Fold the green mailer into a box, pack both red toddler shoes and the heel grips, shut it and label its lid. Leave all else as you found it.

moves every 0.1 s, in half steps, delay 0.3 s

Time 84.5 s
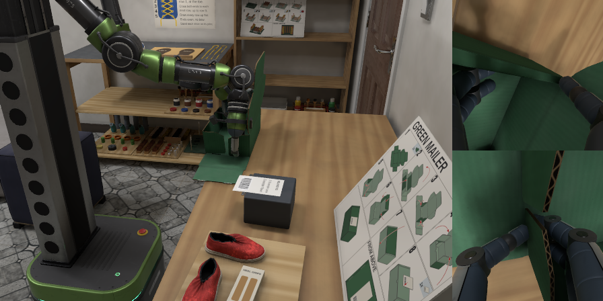C526 R505635534500598522517479596000t500494642i512508647m488508646e425554533 L514621588558581511580441515071t500545645i512457647m488456647e399573629

L500504506500518500500i500500501
L501506508500522500500i500499500
L500508506500520500500
L499514504500516500500
L499518504502512499500
L499520503
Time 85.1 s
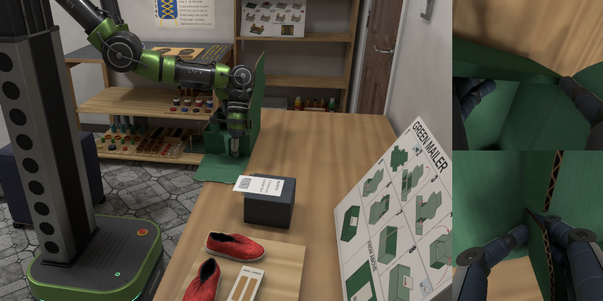C526 R505635534500598522517479596000t500494642i512508647m488508647e425554533 L514621588558581504581441507072t500546645i512457646m488456647e396573632

L499524503503508501500i500498501
L499524503503508501500t500497501
L501524502t500496501i500497501
L501524504t500494501i500496501
L501524504t500493501i500495501
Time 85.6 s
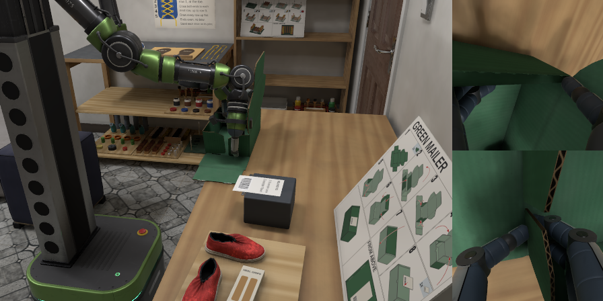C526 R505634533500598522516479596000t500494642i512508647m488508647e425554533 L514622588559581501581441504075t500549645i512458646m488456647e395573633

Lt500496501i500500501m500501500
Lt500493500i500504500m500504500
Li500505500m500505500
hold
hold
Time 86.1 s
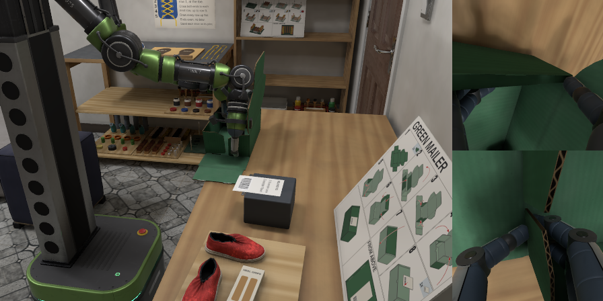C526 R505634533500598522516479596000t500494642i512508647m488508647e425554533 L513622588560580501580440503076t500551645i512459646m488456647e395573633

hold
L503520501
L503522501503500503500t500493501i500502501m500499500
L502524499503498503500t500494501i500501501m500498500
L503526497504496505500t500495501i500500501
L503528497m500498500
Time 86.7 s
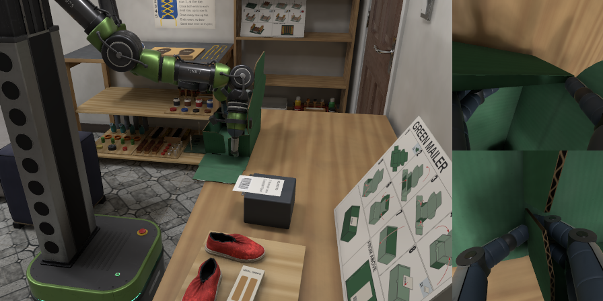C526 R505634533500598522516479596000t500494642i512508647m488508647e425554533 L513623588560580501580440503074t500552644i512461646m488460647e395573633

L503530497502498506500m500498500
L504532499t500494501
L504532499t500492502m500499500
Lt500488502i500502500m500503500
hold
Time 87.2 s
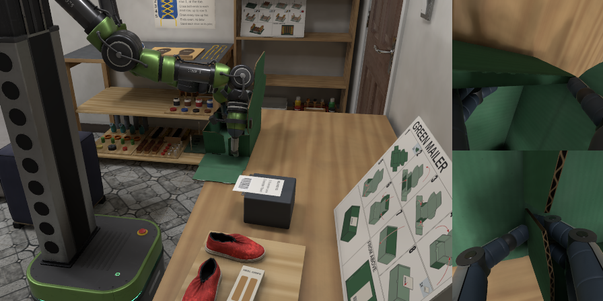C526 R505634534500598521517479596000t500494642i512508647m488508647e425553533 L513624588562579503578438505078t500555644i512461647m488458647e395573632

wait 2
L504524499
L504520499
L504516499t500488502m500499500
L504508499i500501500
L504502499t500489502i500500499
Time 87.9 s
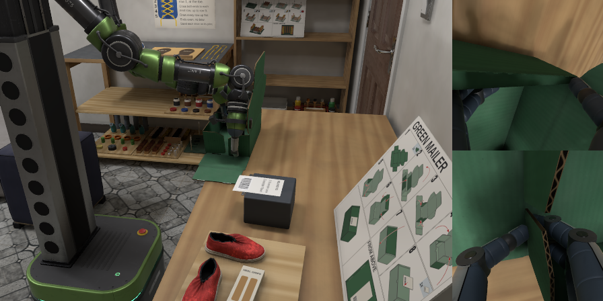C526 R505634533500598521517479596000t500494642i512508647m488508647e425553533 L513624588563578503578437505077t500556644i512462647m488460647e395573632

L504498499m500499500
L504494499i500501500
L502490499t500491501
L501490497t500491500i500502500
L501490497
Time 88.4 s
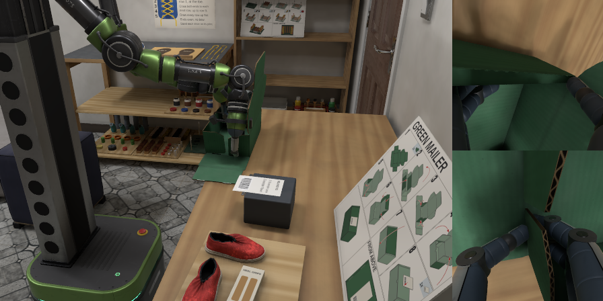C526 R505634534499598522517479596000t500494642i512508647m488508647e425554533 L513623588561579503579439505075t500553645i512461646m488460647e395573632

L499496498t500495500i500502500
Lt500496500i500503500m500501500
L500506500i500497500m500498500
L500510500
L500514500t500498500i500496500
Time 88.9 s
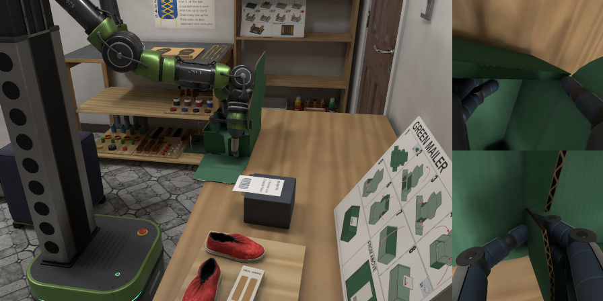C526 R505635534499598522516479596000t500494642i512508647m488508646e425554533 L514621587559581503580441504068t500546645i512461647m488459647e396573632

L498518501
L498520501t500498500m500499500
L499522503
L501524502t500497501m500499500
L501528504i500505500m500502500
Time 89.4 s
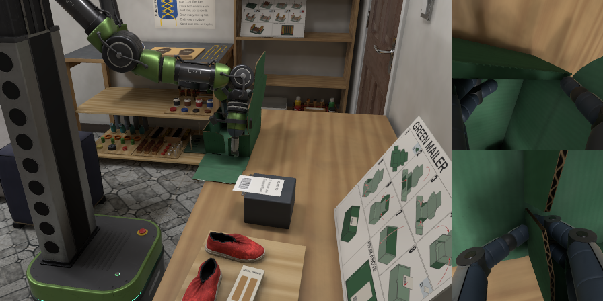C526 R505634533500598522516479596000t500494642i512508647m488508647e425554533 L513622587560580503580440504072t500547645i512458646m488458647e396573632

L501530504
L501532504t500493501i500506500m500503500
L504532505t500491501i500505500m500503500
L504532505t500491501i500503500
Lt500491501m500501500
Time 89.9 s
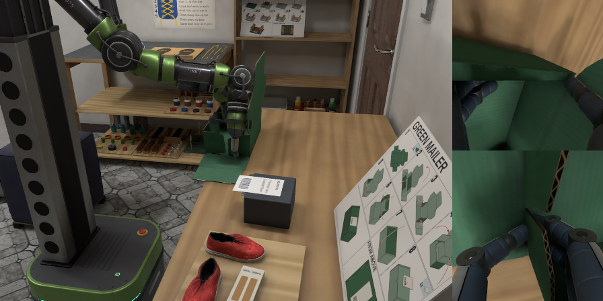C526 R505634533500598522516479596000t500494642i512508647m488508647e425553533 L513623587561579503579439504074t500552645i512461647m488459647e396573632

Li500501500
Lt500491501
Lm500499500
Li500499500
hold
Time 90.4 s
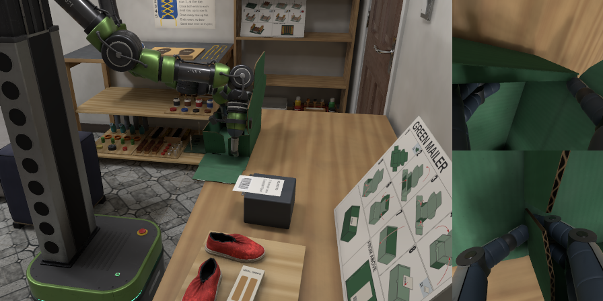C526 R505634533500598522516479596000t500494642i512508647m488508647e425553533 L513624587563578503578437504074t500554644i512464646m488461647e395573632

hold
L504522505
L504518505
L506512504
L506504504
L504496505
L504490505
L502486506t500493501
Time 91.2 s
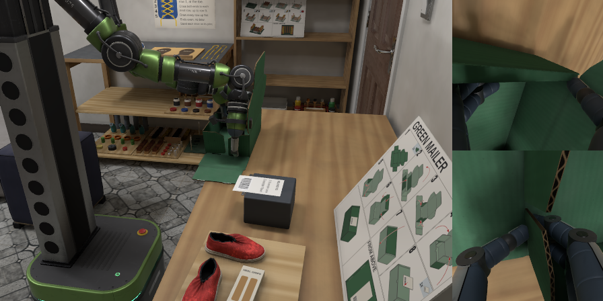C526 R505634533500598522516479596000t500494642i512508647m488508647e425554533 L513624587562579503579438503074t500552644i512463647m488460647e396573632

L502484506
L502486506499498504500i500494500m500496500
L503488508499496503500i500495500
L503492509501494502500
L505494509
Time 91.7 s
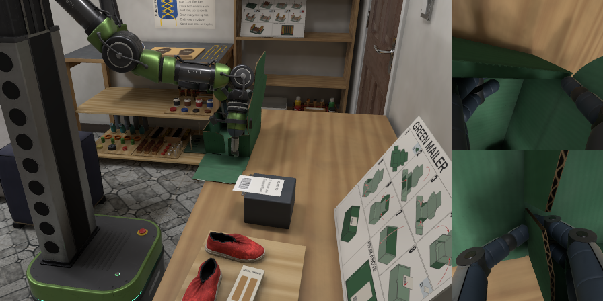C526 R505635534499598522516479596000t500494642i512508647m488508647e425554533 L513621587559580503580441504069t500546645i512461647m488460647e395573632

L504496507500494500500i500498500m500499500
L502498506
hold
hold
hold
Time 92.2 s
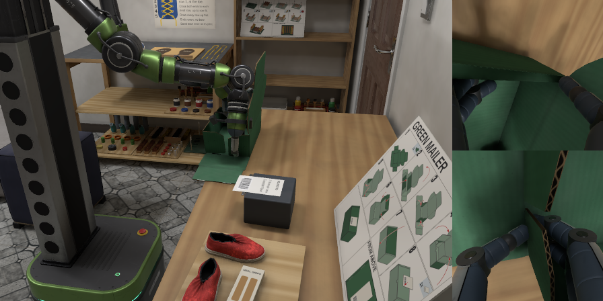C526 R505635534499598522516479596000t500494642i512508647m488508647e425554533 L514620589559581505580441507072t500545645i512455647m488456647e396573632

R500500500500500500500 L500500500500500500500
hold
Li500501500
hold
hold
R490512501498500501500 L497498503
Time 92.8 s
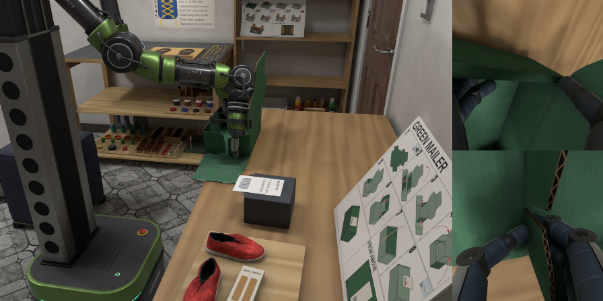C526 R505634533499598522516478596000t500494643i512508647m488508647e425554533 L514620588559581505580441508072t500545645i512455647m488456647e396573632

R484522503499500503500 L496498508503502501500
R484524503 Li500501499
hold
hold
L499500503502500499500i500502500
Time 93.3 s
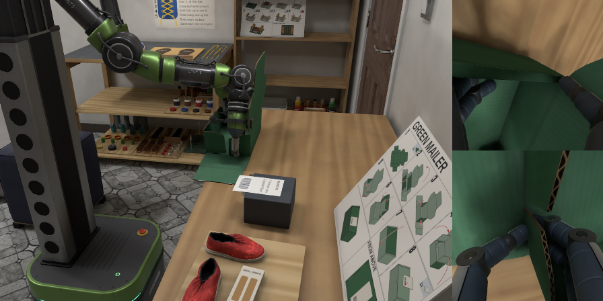C526 R505635534500598522516479596000t500494642i512508647m488508647e424554533 L514620589559581505581441508072t500545645i512455647m488456647e396573632

hold
hold
hold
L499502503503502501500
L499504503503504501500i500502500
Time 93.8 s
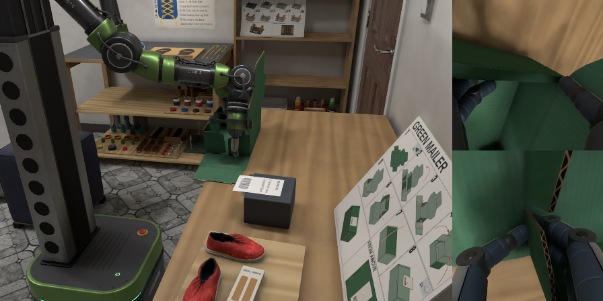C526 R505635534500598522516479596000t500494642i512508647m488508647e424554533 L514620589559581505580441508072t500545645i512455646m488456647e396573632

L499506503502506499500
L499510503500508500500i500502500
L499514503
L499518503501506502500
L499520504i500501501
L499522504502504499500t500500501
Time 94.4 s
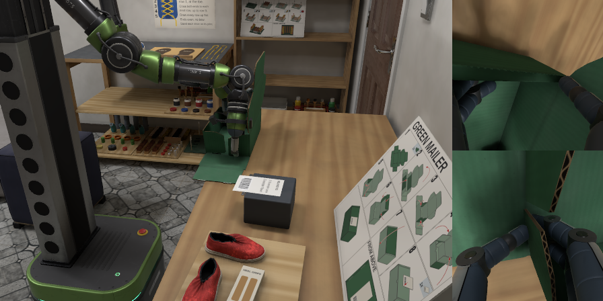C526 R505635534500598522516479596000t500494642i512508647m488508647e425554533 L514621589559581503581441506071t500545645i512457646m488456647e395573633

L499526504t500499500i500499501
L500530506
L502532506t500496500i500497501
L502532506501504504500
L502534506t500493501i500496501
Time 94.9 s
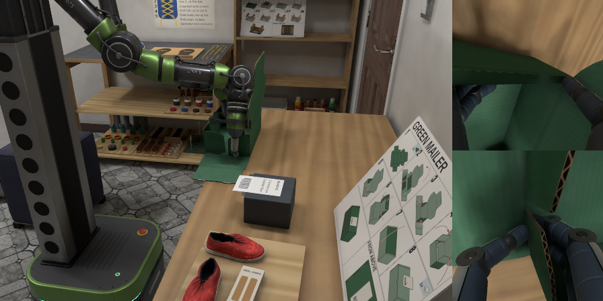C526 R505635534500598522516479596000t500494642i512508647m488508647e425554533 L514622589560580502580440504075t500549645i512459646m488456647e395573633

Lt500491501i500496501
L502532506t500489502
Lt500488502i500495501
R490522501 Lt500487502
Lt500485501i500495500
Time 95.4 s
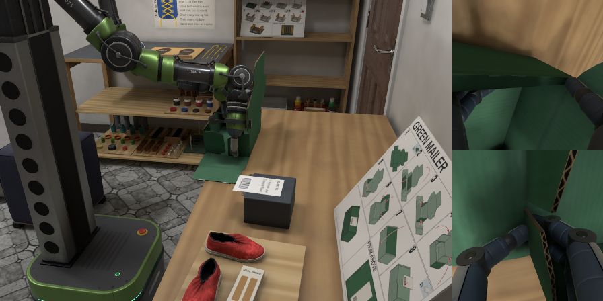C526 R504635534500598522516479596000t500494642i512508647m488508647e425554533 L514623589562579502579438504077t500552645i512458647m488456647e395573633

Lt500484501i500495500
Lt500483501
Lt500483501i500495500
Lt500482501
Lt500481501
L501530504t500480501
L499526504
L499518504t500480500i500496499
L499510504t500480500i500497499
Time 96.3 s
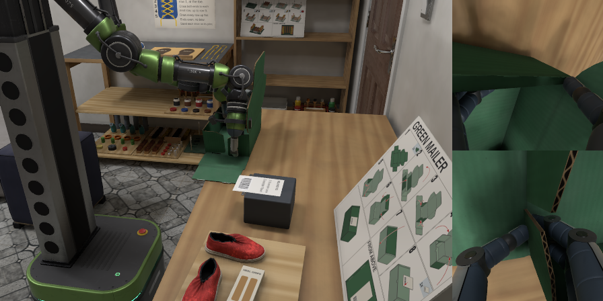C526 R504635534500598522516479596000t500494642i512508647m488508647e425554533 L514623589562578502578438504076t500549645i512455647m488456647e395573633

L499502504t500480500
L497496503t500481499
L496492501503496509500i500502500
L498488501503490508500
L499486496501480508500i500506500
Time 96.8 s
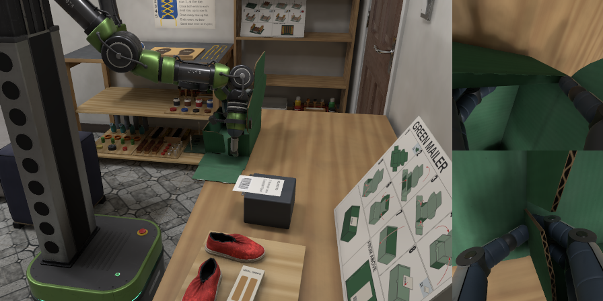C526 R504635534499598522516479596000t500495642i512508647m488508647e425554533 L514621589561579501579439504072t500542646i512450646m488456647e395574633

L501486496499472511500t500491499i500508500
L501486496494464515500t500496499i500508500
L502486499491460518500t500501500
L501486504488458521500t500504500i500505500
L500486506487456523500t500510500
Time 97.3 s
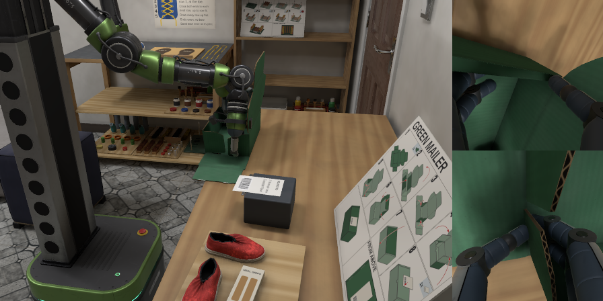C526 R504635534499598522516479596000t500495642i512508647m488508647e425554533 L514619589556582509581443515059t500532645i512454646m488456647e398573630

L501488508485456524500t500511500
L499490509483458525500t500509500
L499494509480458521500t500506500i500502501
L498498507479458520500i500501501
L498504507478458518500
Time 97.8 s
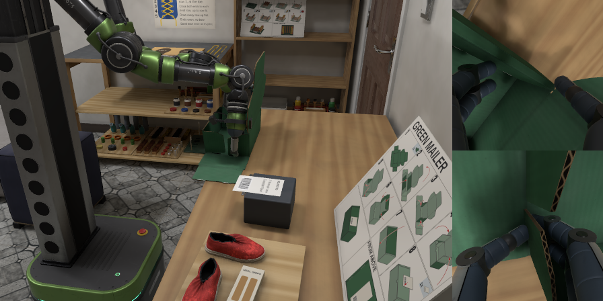C526 R504635534499598522516479596000t500495642i512508647m488508647e424554533 L514616590541590514580457542068t500543645i512458646m488456647e406571624

L497508505478456516500i500499500
L497510505477456514500
L497512503475456513500i500498500
L497512505475456513500
L497514505475456513500
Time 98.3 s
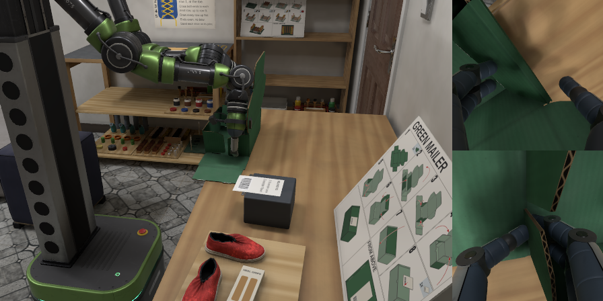C526 R504635534499598522516479596000t500495642i512508647m488508647e424554533 L513617591527596510568474568071t500545645i512458647m488456647e414568621

L494518502478456511500i500499500
L492526501480456511500
L489534497484456508500
L486540496485456505500
L488544496489462504500
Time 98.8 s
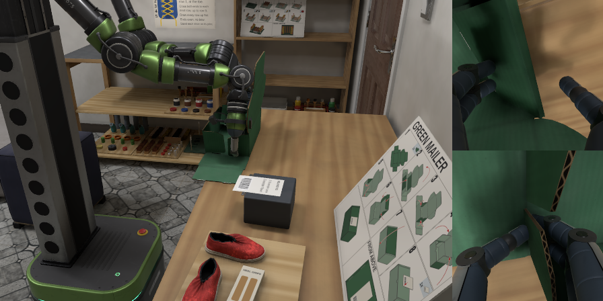C526 R504635534499598522516479596000t500494642i512508647m488508647e424554533 L512620592518598501547491588072t500545645i512456647m488456647e419566619

L490544495491470503500
L495538497
L496530499
L497520499i500500499
L498510501500498500500
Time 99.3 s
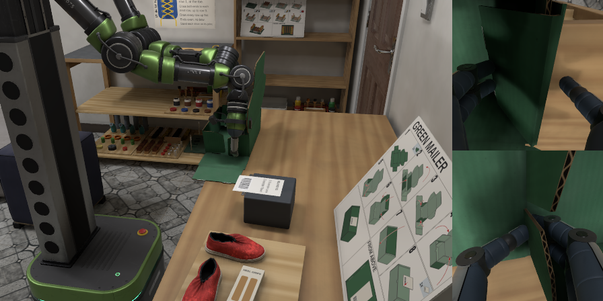C526 R504635534499598522516479596000t500494642i512508647m488508647e424554533 L510628591515599497525499597072t500545645i512456647m488456647e422564618

hold
hold
hold
hold
Li500501501
hold
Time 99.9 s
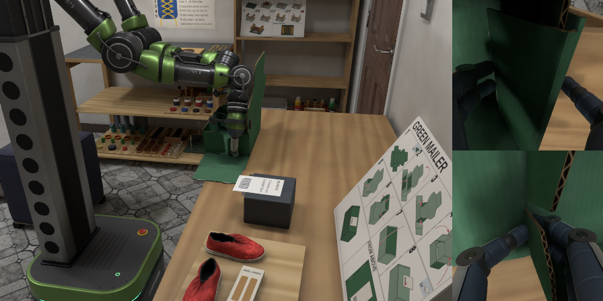C526 R504635534499598522516479596000t500494642i512508647m488508647e424554533 L510630591515599496523500597072t500545645i512455647m488456647e423564618

hold
hold
hold
hold
hold
Li500502500
hold
hold
hold
hold
hold
hold
hold
hold
hold
hold
hold
hold
hold
hold
Li500502500
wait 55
L498500501t500495500i500501500m500505500
L496502499i500501500
L495502497500498500500t500495500i500501500m500505500
L495502497t500495500i500501500m500499500
Lt500495500i500499500m500499500
Lt500495500i500499500
Lt500495500
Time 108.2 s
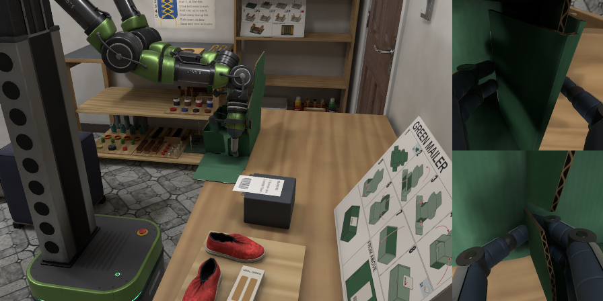C526 R504635534499598522516479596000t500494642i512508647m488508647e424554533 L509630591515599496523500597065t500541645i512456647m488459647e422564618

Lt500495500
Lt500495500
Lt500495500
Lt500495500
Lt500495500
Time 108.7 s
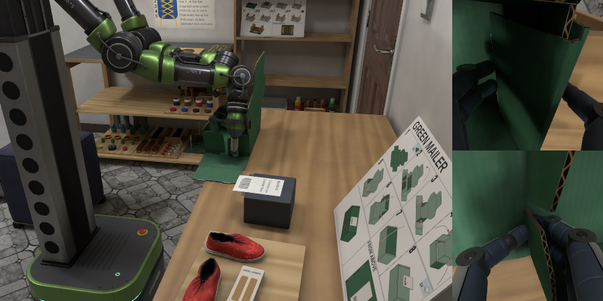C526 R504635534499598522516479596000t500494642i512508647m488508647e424554533 L509630591515599496522500597059t500533645i512455647m488458647e422565618

Lt500495500
Lt500495500
Lt500495500
Lt500495500
L499500503498500501500t500495500
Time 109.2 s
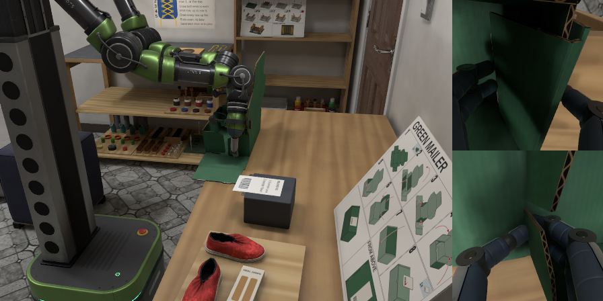C526 R504635534499598522516479596000t500495642i512508647m488508647e424554533 L509630591515599496522500597052t500526645i512455647m488458647e422565618

L499498504t500495499i500505500m500505500
L500498506496500501500t500483493i500516499m500516498
L502498506496502501500t500473486i500526496m500526495
L502498506496502501500t500471484i500525495m500526494
L501498502494502502500t500472485i500522494m500522494
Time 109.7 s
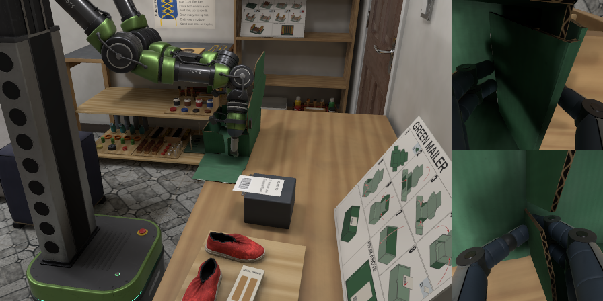C526 R504635534499598522516479596000t500494642i512508647m488508647e424554533 L509630591515599496522501597045t500521645i512457647m488459647e422565618

L501498497t500475489i500515496m500514497
L503496495494502500500i500511497m500510498
L503498495490502501500t500480491i500511497m500511497
L503498495486502502500i500512496m500512496
L503498495482502504500i500513495
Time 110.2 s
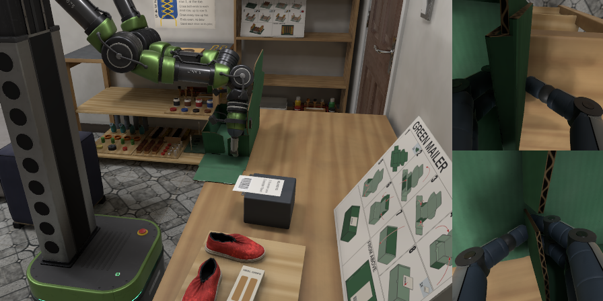C526 R504635534499598521516479596000t500494642i512507646m488507646e424554533 L509630594514599493523504597003t500503639i512482643m488483643e421565620

L503498495482502504500m500513495
L502498493486502502500t500482490i500514494
hold
Lt500483491i500515494
Li500515493
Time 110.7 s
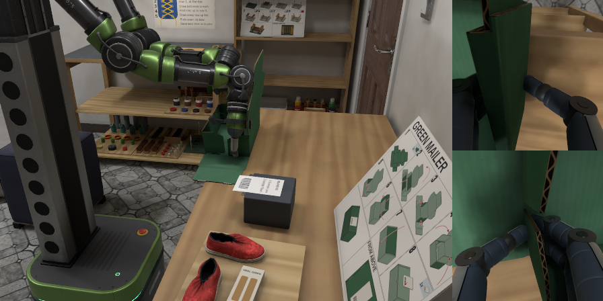C526 R504635534500598521516479596000t500494642i512507646m488507646e424554533 L510630594512598484524512596003t500502640i512482644m488482644e421566622

hold
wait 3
L500500494502502499500t500484492i500516492
L500502494504500499500
L501502496506500498500
L503502495508498497500
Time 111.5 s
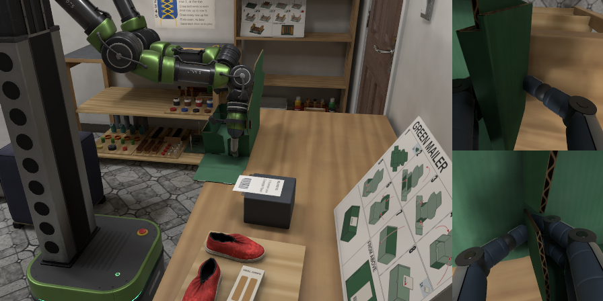C526 R504635534500598521516479596000t500494642i512507646m488507646e424554533 L510630595512598482524515596003t500501640i512481644m488482644e421566623

L503504495509498497500t500485492i500518491
L500504494514498498500
L500504494516498497500
L499504492516498497500
L499504492516498497500
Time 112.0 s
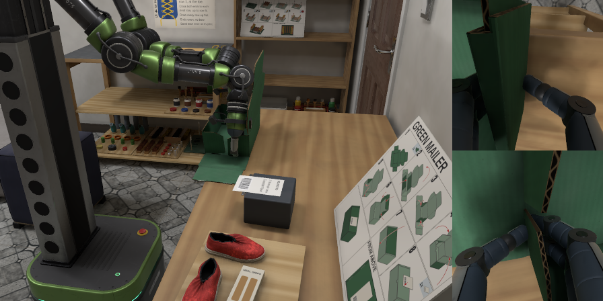C526 R504635534500598521516479596000t500494642i512507646m488507646e424554533 L510631595513598488523509597003t500501641i512481644m488481644e421566622

L499504492518498496500t500481491i500521489m500517494
L499504492517498494500
L499504492517498494500
L499506492516498497500
L499506492516498497500
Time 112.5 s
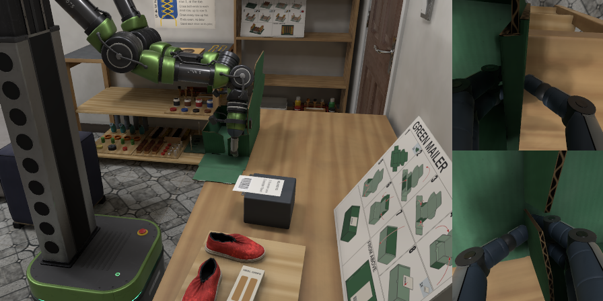C526 R504635534499598521516479596000t500494642i512507646m488507646e424554533 L510632595516599499522498598003t500502643i512482643m488482644e422565619

L500508494516498497500
L500510494514498498500
hold
L501510496506500500500
L501510496
